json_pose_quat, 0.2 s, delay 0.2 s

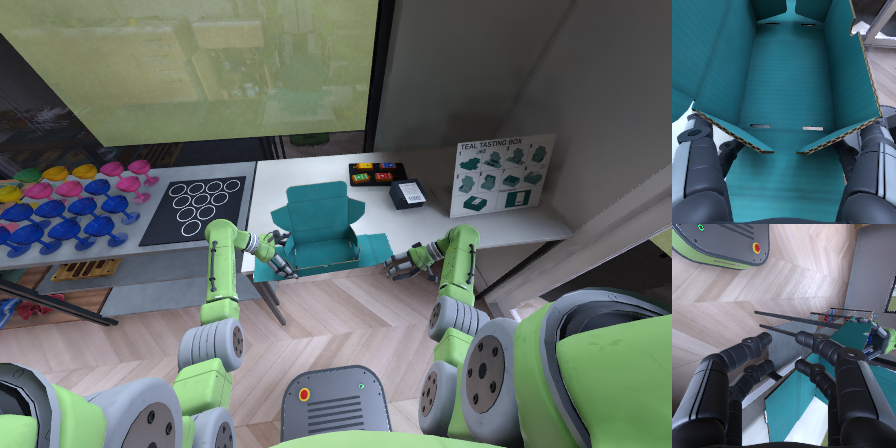R 439 -248 765, -3 76 -64, -4 64 77, 26, tips 18 -21 146, 18 21 147, -18 21 147, -18 -20 147. L 531 100 789, 6 -67 -74, -100 -7 -2, 126, tips 16 87 140, 18 -87 141, -18 -52 148, -18 67 146. Base. Head -7 52. Camera 103 -9 1496, 62 -7 -78, -12 -99 0
{"right": {"position": [0.439, -0.248, 0.765], "rotation": [0.007, 0.024, -0.906, -0.422], "gripper": 0.026, "thumb": [0.018, -0.021, 0.146], "index": [0.018, 0.021, 0.147], "middle": [-0.018, 0.021, 0.147], "ring": [-0.018, -0.020, 0.147]}, "left": {"position": [0.531, 0.100, 0.789], "rotation": [0.240, 0.681, -0.637, 0.271], "gripper": 0.126, "thumb": [0.016, 0.087, 0.140], "index": [0.018, -0.087, 0.141], "middle": [-0.018, -0.052, 0.148], "ring": [-0.018, 0.067, 0.146]}, "base": [0.000, 0.000, 0.000], "head": [-0.119, 0.902]}

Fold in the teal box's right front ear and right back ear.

{"right": {"position": [0.440, -0.248, 0.764], "rotation": [0.008, 0.024, -0.906, -0.422], "ring": [-0.018, -0.021, 0.147]}, "left": {"position": [0.526, 0.097, 0.773], "rotation": [0.245, 0.683, -0.636, 0.263], "thumb": [0.017, 0.070, 0.149], "index": [0.018, -0.083, 0.144], "middle": [-0.018, -0.052, 0.149], "ring": [-0.018, 0.059, 0.148]}, "head": [-0.117, 0.901]}
